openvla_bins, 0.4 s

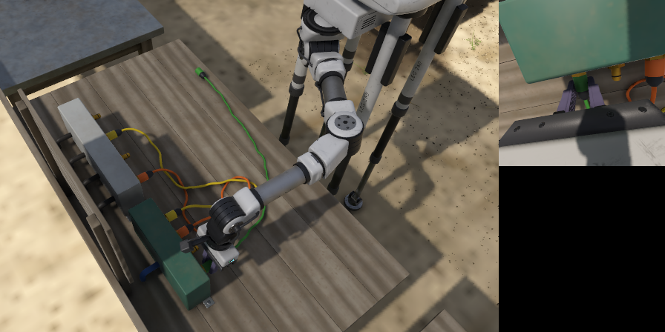R -101 254 1117, -24 65 72, -61 -68 41, 22. Base. Camera 1133, 6 -57 -82

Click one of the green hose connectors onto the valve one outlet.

137 123 133 125 126 130 0 129 128 128
